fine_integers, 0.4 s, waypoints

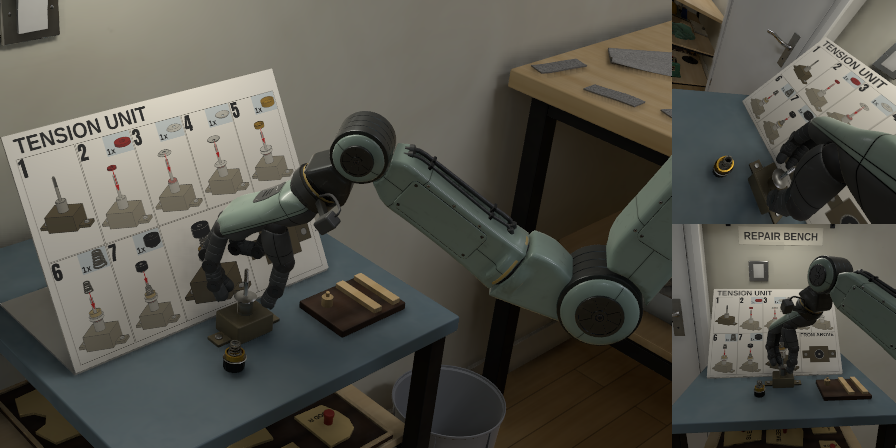R 271 577 64, 1 4 -100, 40 92 4, 41, tips 20 26 149, 31 86 150, 8 86 150, -13 48 79. Base. Camera -924 693 850, 86 -16 -49, -14 -99 8
27088,57719,6427,6352,30690,629,4107,1960,2567,14912,3064,8560,15020,819,8609,15017,-1341,4824,7883,0,0,0

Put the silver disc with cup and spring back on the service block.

27089,57735,7415,6352,30690,630,4110,1959,2583,14831,3061,8569,15018,813,8564,15015,-1343,4825,7903,-5,0,2
